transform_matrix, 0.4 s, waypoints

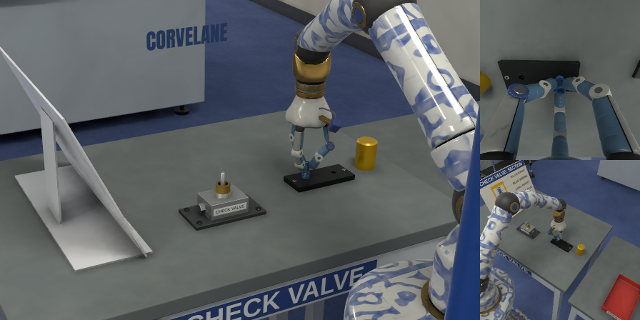R 598 -52 49, 0 -1 -100, 49 87 -1, 12, tips 0 -13 146, 12 7 146, -13 7 146. Base. Camera -631 808 738, 79 -45 -42, -49 -87 3
matrix: -0.869 0.495 -0.004 0.598 0.495 0.869 -0.013 -0.052 -0.003 -0.013 -1.000 0.049; gripper: 0.012; thumb: 0.000 -0.013 0.146; index: 0.012 0.007 0.146; middle: -0.013 0.007 0.146
base: 0.000 0.000 0.000

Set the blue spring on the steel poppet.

matrix: -0.868 0.496 0.003 0.597 0.496 0.868 -0.005 -0.050 -0.005 -0.002 -1.000 0.070; gripper: 0.000; thumb: 0.000 -0.004 0.142; index: -0.001 -0.001 0.139; middle: 0.001 -0.001 0.139
